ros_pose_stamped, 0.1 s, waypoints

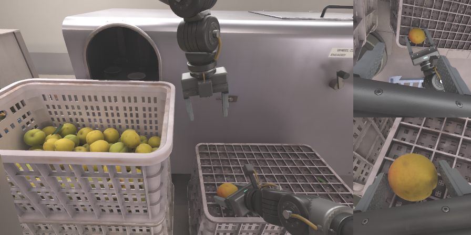R 567 20 658, 23 68 -70, 96 -27 6, 80. L 542 124 943, 16 -14 -98, 65 -73 21, 82. Camera 168 -117 1214, 60 58 -55, 71 -71 2
right_pose: {position: {x: 0.5674, y: 0.0198, z: 0.6581}, orientation: {x: -0.725, y: -0.568, z: -0.326, w: 0.211}}
right_gripper: {position: 0.0800}
left_pose: {position: {x: 0.5417, y: 0.1242, z: 0.9427}, orientation: {x: 0.929, y: 0.354, z: 0.050, w: 0.093}}
left_gripper: {position: 0.0824}

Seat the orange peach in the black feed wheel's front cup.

right_pose: {position: {x: 0.5680, y: 0.0211, z: 0.6566}, orientation: {x: -0.725, y: -0.568, z: -0.327, w: 0.210}}
right_gripper: {position: 0.0816}
left_pose: {position: {x: 0.5411, y: 0.1236, z: 0.9427}, orientation: {x: 0.929, y: 0.355, z: 0.050, w: 0.093}}
